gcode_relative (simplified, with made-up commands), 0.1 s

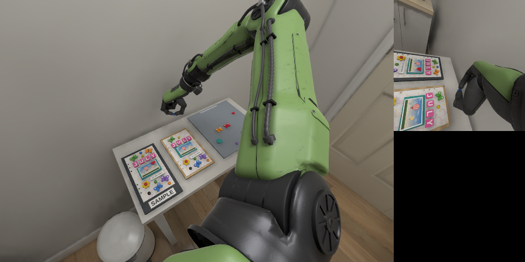R 500 -405 136, -4 7 -100, 81 58 1, 1, tips 18 34 107, 19 57 107, 7 44 66, -10 42 59. Base. Head -51 48. Camera 99 -62 615, 42 -52 -75, -78 -63 0

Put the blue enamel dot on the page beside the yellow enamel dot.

G91 G1 X0.3 Y-0.2 Z-9.2 A0.0 B0.0 C0.0 S0.0
